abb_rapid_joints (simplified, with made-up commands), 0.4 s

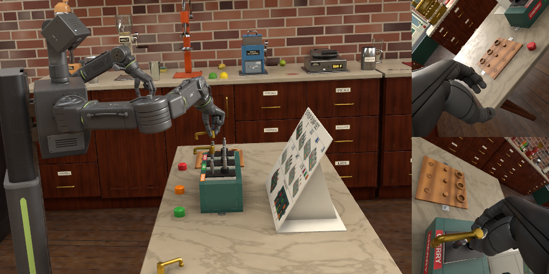R joints 97 52 -89 108 82 -58 23, 540 -135 984, 2 2 -100, 80 60 2, 10, tips 11 27 105, 20 50 106, 5 49 105, -8 36 47, -18 35 43. L joints 151 95 -123 125 101 -78 3, 391 333 1051, 1 0 -100, -85 52 0, 33, tips 12 -17 105, 20 -62 105, 5 -62 105, -8 -34 55, -18 -33 50. Torso joints 649. Base. Camera 19 -1919 1448, 26 93 -25, 96 -28 -5
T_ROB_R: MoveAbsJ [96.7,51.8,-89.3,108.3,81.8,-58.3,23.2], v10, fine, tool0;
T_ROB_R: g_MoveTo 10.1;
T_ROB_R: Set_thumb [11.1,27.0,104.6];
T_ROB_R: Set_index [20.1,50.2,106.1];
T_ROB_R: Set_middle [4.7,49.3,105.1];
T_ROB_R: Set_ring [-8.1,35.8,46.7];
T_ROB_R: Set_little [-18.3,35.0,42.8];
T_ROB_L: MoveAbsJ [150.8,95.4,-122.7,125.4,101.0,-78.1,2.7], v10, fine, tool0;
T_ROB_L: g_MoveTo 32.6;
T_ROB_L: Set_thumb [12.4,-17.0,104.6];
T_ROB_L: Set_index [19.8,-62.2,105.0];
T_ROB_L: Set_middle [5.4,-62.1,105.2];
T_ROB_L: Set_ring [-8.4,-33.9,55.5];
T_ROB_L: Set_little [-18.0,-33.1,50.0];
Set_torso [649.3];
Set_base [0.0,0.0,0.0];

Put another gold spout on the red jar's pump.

T_ROB_R: MoveAbsJ [95.0,53.3,-90.1,112.1,73.6,-56.4,33.5], v40, fine, tool0;
T_ROB_R: g_MoveTo 0.4;
T_ROB_R: Set_thumb [14.6,40.4,100.5];
T_ROB_R: Set_index [18.0,40.0,102.6];
T_ROB_R: Set_middle [5.2,45.7,103.2];
T_ROB_R: Set_ring [-8.3,35.3,47.2];
T_ROB_R: Set_little [-18.0,34.8,43.1];
T_ROB_L: g_MoveTo 32.3;
T_ROB_L: Set_thumb [12.5,-16.8,104.6];
T_ROB_L: Set_ring [-8.5,-33.9,54.8];
T_ROB_L: Set_little [-17.4,-33.2,49.3];
Set_base [-0.1,0.1,0.0];
